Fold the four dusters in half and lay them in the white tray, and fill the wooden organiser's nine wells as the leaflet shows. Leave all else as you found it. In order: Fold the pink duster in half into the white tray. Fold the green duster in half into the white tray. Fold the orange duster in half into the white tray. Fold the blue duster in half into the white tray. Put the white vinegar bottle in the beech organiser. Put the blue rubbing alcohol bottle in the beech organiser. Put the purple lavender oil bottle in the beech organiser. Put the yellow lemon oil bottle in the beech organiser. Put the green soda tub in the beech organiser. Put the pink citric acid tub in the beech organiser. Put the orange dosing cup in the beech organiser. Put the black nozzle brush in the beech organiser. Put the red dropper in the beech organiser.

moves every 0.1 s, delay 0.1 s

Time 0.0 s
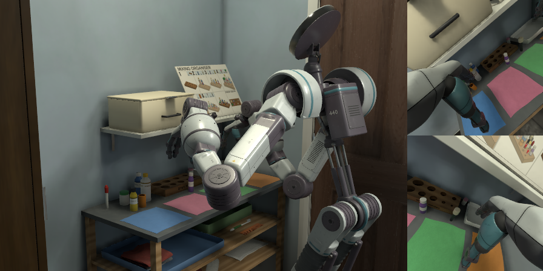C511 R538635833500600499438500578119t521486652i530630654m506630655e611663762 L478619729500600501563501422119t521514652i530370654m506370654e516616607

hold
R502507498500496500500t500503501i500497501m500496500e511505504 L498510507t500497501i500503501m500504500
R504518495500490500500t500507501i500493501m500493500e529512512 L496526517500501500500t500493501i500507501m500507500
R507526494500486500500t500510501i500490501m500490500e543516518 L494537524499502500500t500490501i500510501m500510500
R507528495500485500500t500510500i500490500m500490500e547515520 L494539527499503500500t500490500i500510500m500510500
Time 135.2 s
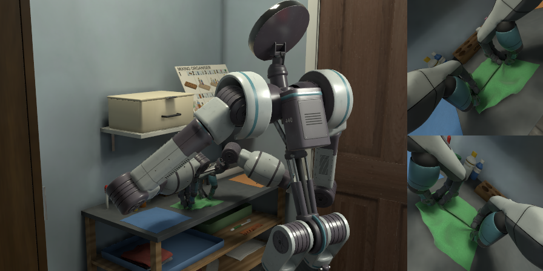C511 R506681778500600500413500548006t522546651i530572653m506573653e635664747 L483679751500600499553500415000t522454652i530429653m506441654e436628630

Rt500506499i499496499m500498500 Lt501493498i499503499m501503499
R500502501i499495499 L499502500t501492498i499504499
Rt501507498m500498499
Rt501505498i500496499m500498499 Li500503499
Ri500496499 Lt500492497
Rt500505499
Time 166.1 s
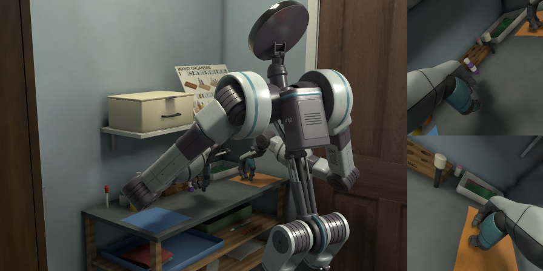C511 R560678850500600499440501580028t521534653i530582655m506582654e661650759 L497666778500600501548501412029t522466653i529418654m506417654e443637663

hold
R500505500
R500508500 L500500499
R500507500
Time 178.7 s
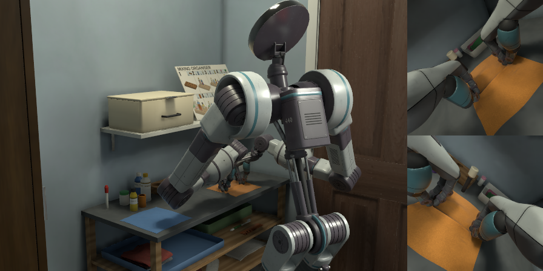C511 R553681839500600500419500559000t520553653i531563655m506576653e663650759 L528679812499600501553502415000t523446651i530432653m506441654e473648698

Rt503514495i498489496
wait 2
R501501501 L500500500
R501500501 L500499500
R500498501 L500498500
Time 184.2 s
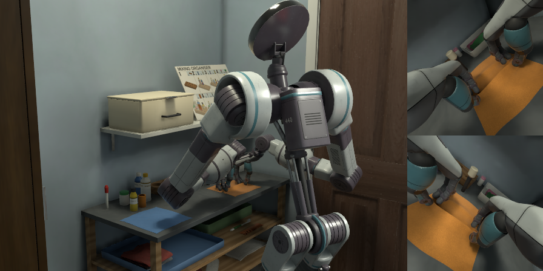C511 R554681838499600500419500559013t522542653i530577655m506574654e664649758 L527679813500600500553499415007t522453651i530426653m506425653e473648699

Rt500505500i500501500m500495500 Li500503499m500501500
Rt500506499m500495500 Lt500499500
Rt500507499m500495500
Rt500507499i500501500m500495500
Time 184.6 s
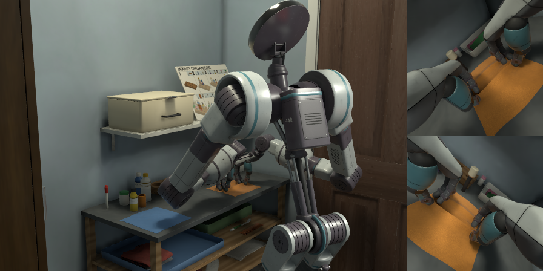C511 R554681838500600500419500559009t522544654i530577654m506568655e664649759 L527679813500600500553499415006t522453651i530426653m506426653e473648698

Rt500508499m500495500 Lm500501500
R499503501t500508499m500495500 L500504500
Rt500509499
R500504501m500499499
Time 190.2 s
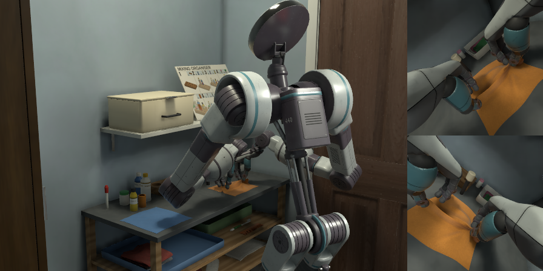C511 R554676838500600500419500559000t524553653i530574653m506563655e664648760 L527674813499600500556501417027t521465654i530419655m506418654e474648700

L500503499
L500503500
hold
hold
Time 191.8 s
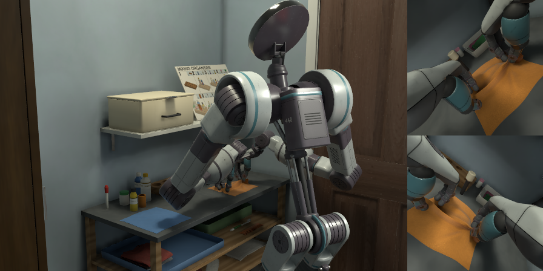C511 R554676838500600500419500559000t524553653i530574653m506563655e664648760 L527678813499600500556501417027t521465654i530419655m506418654e475649699

L500503500
L500503500
hold
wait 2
Lt500495500i500504500m500503500
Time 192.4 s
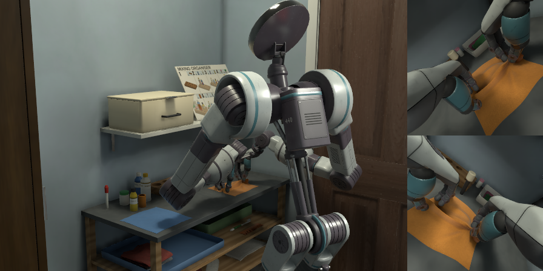C511 R554676838500600500419500559000t524553653i530574653m506563655e664648760 L527679813499600500556501417027t521465654i530419655m506418654e475649698

L500502500t500493500i500506500m500505500
hold
Lt500492499i500507499m500505500
L499502501t501491499i500506500m500505500
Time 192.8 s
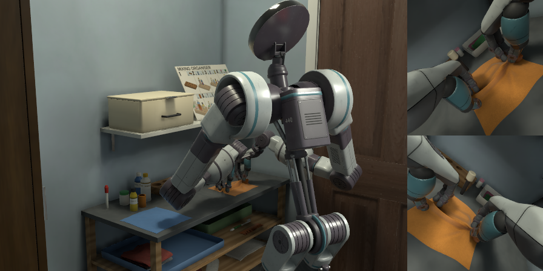C511 R554676838500600500419500559000t524553653i530574653m506563655e664648760 L527679812500600500556500417019t521463654i530424655m506423654e475649699

Li500505500m500505500
Lt501492499i500505500m500505500
Lt500493499i500506500m500505500
Lt500494500i500506500m500505500
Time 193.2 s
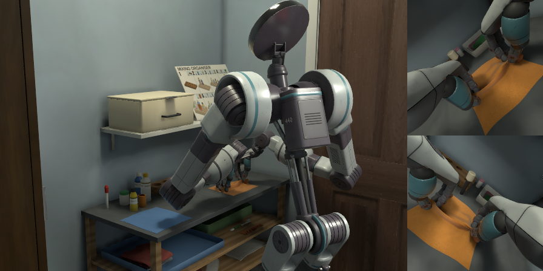C511 R554676838500600500419500559000t524553653i530574653m506563655e664648760 L527679813499600500556501417005t522455654i530430655m506429655e475649699

Lt500495500i500507499m500505500
Lt500495500m500505500
Lt500493500i500503499m500505500
Lt500496499i499504499m500503500
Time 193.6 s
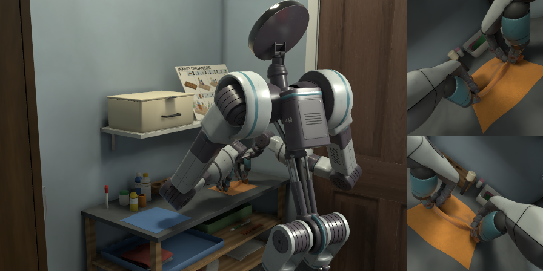C511 R554676838500600500419500559000t524553653i530574653m506563655e664648760 L527678813499600501556501417000t521452654i530433656m506434655e475649699

Lt500492498i499508498m500503499
Lt501488496i499511497m500504498
Lt501487496i500511497m500504498
Lt501486496
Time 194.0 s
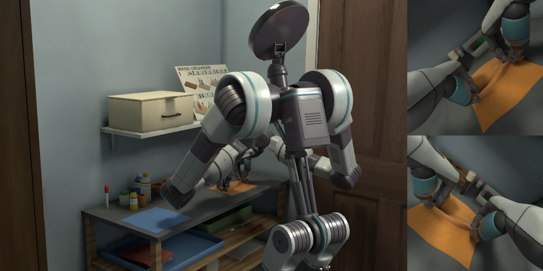C511 R554676838500600500419500559000t524553653i530574653m506563655e664648760 L527678813499600501556501417000t521452655i531434656m506435655e475649699

Lm500504498
L500502499
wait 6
L500503500
hold
hold
L500502499t502485495i498511496m501505497
L500501499t502482494i498513495m501506497
hold
Li499514495
hold
hold
L500500500
L500499500
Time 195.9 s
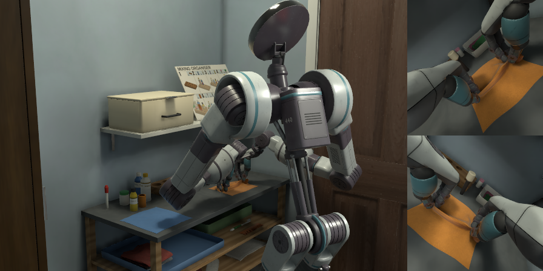C511 R554676838500600500419500559000t524553653i530574653m506563655e664648760 L527678813499600501556501417000t521451654i530434656m506435655e475649699

L500497500
L500495500
L500493500
L500494500
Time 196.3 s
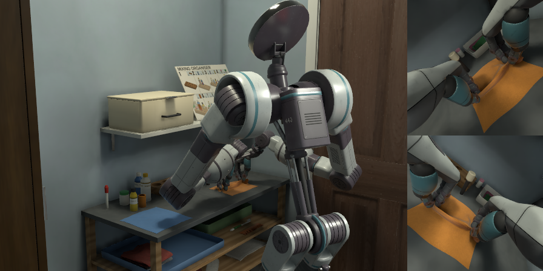C511 R554676838500600500419500559000t524553653i530574653m506563655e664648760 L527677813499600500556501417000t521451654i530434656m506435655e475649699

L500496500
hold
hold
hold
R499496500 L500496500500501500500
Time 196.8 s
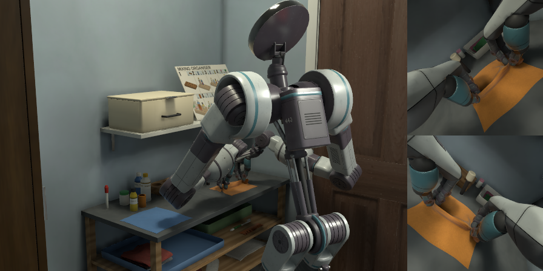C511 R554676838500600500419500559000t524553653i530574653m506563655e664648760 L527675813499600500556501417000t521451654i530434656m506435655e475648700

R498492501500501499500 L500492499500503500500
R498489502499502499500 L500490499500503500500
R498490501 L500490499500503500500
R498489502500502500500 L500489500501504501500
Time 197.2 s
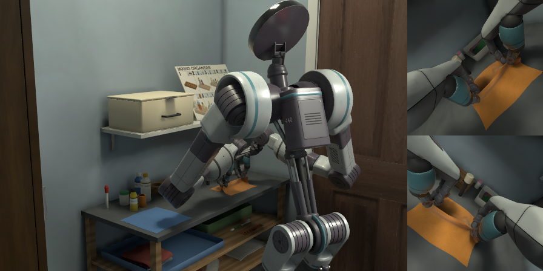C511 R553673839501600499420502560000t524554653i530574653m506563655e663648762 L527672813499600501553501415000t521451654i530434656m506435655e474648700

R499487503501503500500 L500487501501504502500
R499485502500504500500 L501486502501504502500e493492506
R499485502500504500500 L501485502501504502500
R499486503501504501500 L500486502501504502500
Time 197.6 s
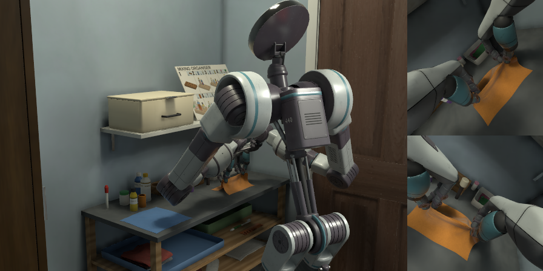C511 R552667840501600499423501564000t524554653i530574653m506563655e661647764 L527666813497600502548504412000t521451654i530434656m506435655e472645701

R500486503501504501500 L500486502501504502500
R500485504501505501500 L500485504502504502500
R499484505501505501500 L499484505502504503500
R498485505501505502500 L499485505502505503500
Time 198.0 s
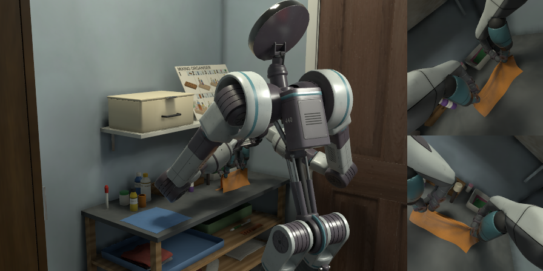C511 R552661841499600501427499569000t524554653i530573653m506563655e660647765 L527660815494600505542507410000t521451654i530434656m506435655e470643704

R499484505501506502500 L499485506502505503500
R499485505502506502500 L499485506502505503500
R499485505502505501500 L500485505502504503500e493490507
R500491504501503501500 L500491503501503502500
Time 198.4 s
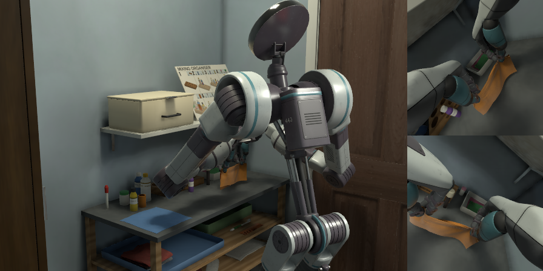C511 R551654844496600503433495574000t524554653i530573653m506563655e658647766 L527653817489599508535512407000t521451654i530434656m506435655e468640706

hold
hold
hold
hold
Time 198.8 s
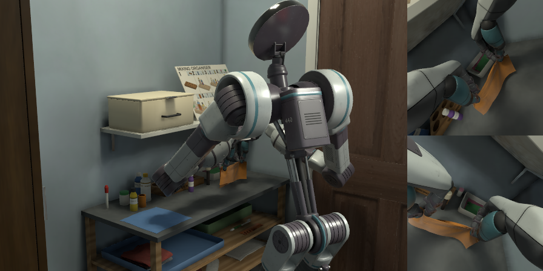C511 R551653844496600503434495575000t524554653i530573653m506563655e657647767 L527652818488599509534513407000t521451654i530434656m506435655e466638708

hold
hold
R500500500
hold
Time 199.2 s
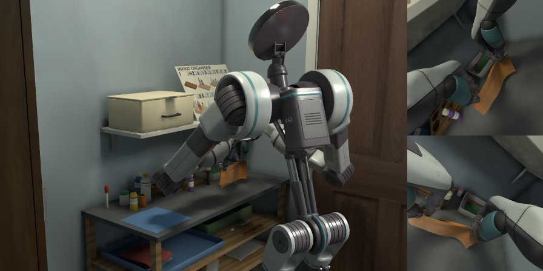C511 R551652844496600503434495575000t524554653i530573653m506563655e657647767 L527652818488599509534513407000t521451654i530434656m506435655e466638708

hold
hold
hold
hold
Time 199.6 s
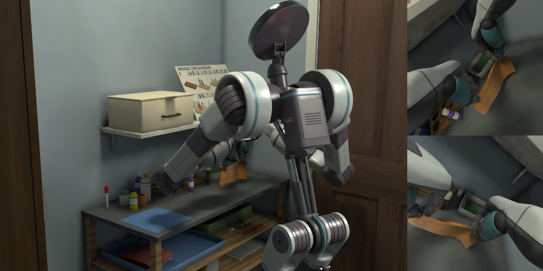C511 R551652844496600503434495575000t524554653i530573653m506563655e657647767 L527652818488599509534513407000t521451654i530434656m506435655e466638708

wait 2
R501500512501505501500 L501500512501502502500
R502499523502511503500 L502500524503504504500
R502500529502513505500 L502500530503505505500
R501501529502513505500 L502500530503504505500
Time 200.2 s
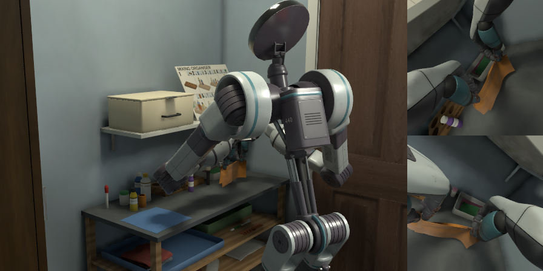C511 R552652850493600505442492581000t524554653i530573653m506563655e655647767 L527652824485598512530516406000t521451654i530434656m506435655e467636710

R501500527502511504500 L501499528503504505500
R501500525502510503500 L501500526503503504500e504491514
R501501524502509503500 L500501525503503504500e503491513
R500501524502509503500 L501502525503503503500e505493513
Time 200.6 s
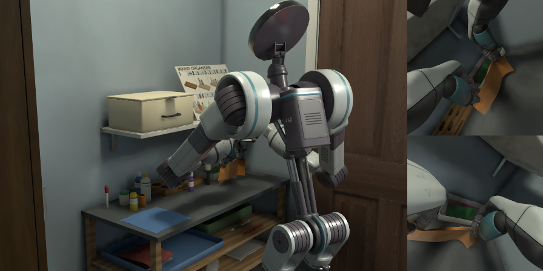C511 R552652862489599508456487589000t524554653i530573653m506563655e650649767 L527652836479597516524521405000t521451654i530434656m506435655e470633717

R501501525502509503500 L501501525503502503500
R500500523501508503500 L500501524502502503500
R500500515501505502500 L500501515
L500500505501501501500
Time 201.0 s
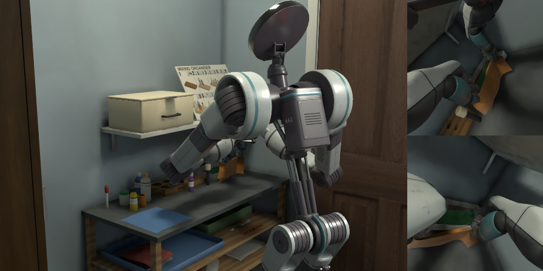C511 R551653872485598511468485593000t524554653i530573653m506563655e644649769 L528652846475595519520524405000t521451654i530434656m506435655e473630723

hold
L499499499
hold
hold
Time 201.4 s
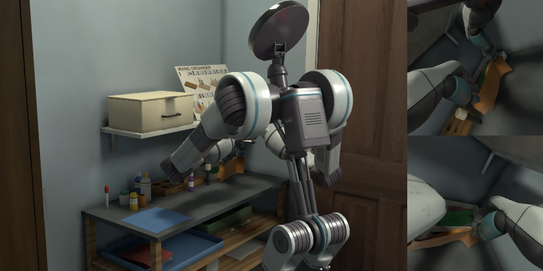C511 R551653872485598512469484594000t524554653i530573653m506563655e643649769 L528652846475595520520525405000t521451654i530434656m506435655e473630723

R500500502 L499501502
R499502510501501501500 L498503510501500502500
R497504519 L497505519503500503500
R497507525501501502500 L497507524503500504500
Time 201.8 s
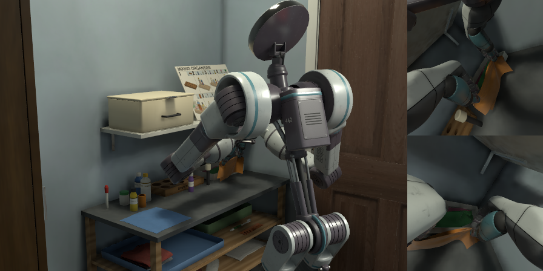C511 R551654876485598513469483594000t524554653i530573653m506563655e642649770 L527653850473594521519527406000t521451654i530434656m506435655e475629725

R496506525502501502500 L497507524503500504500e507494510
R495506522502501502500 L495506521503500503500e505494508
R493504518502500502500 L493505517503500502500e503495506
R492504515502500502500 L492505516503500502500
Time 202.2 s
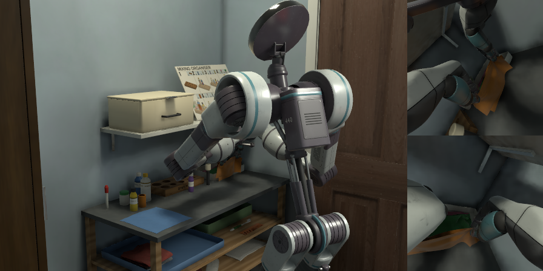C511 R549656885482597514471481594000t524554653i530573653m506563655e639647773 L525655859469592524518531407000t521451654i531434656m506435655e477627728

R492504515502500502500 L492505516502501503500
R492505517502501502500 L492505516502501503500
R492505517502500502500 L492505517502500502500
R491506516 L491508516
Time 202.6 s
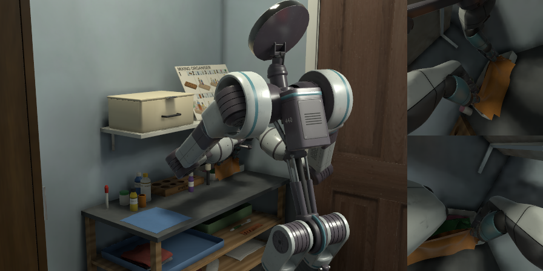C511 R545658892480597516471478593000t524554653i530573653m506563655e634646775 L521657866466590527516534407000t521451654i530434656m506435655e478626730

R491507516502499501500 L490508516
R490509516 L489509516501499499500
R489509516502499501500 L489509516e504495506
R489508516502498501500 L489509516500500499500
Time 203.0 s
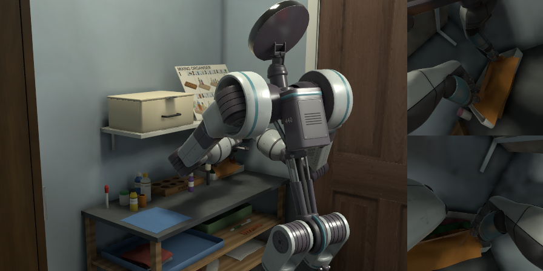C511 R541661899478596518470476592000t524554653i530573653m506563655e630644778 L517661872466590527518535408000t521451654i530434656m506435655e481625733

R490509516 L489509516500500499500
R490508514501498500500 L489509514500499499500
R490508512501498500500 L489509512500499499500
R490508511501497499500 L489509511500499498500
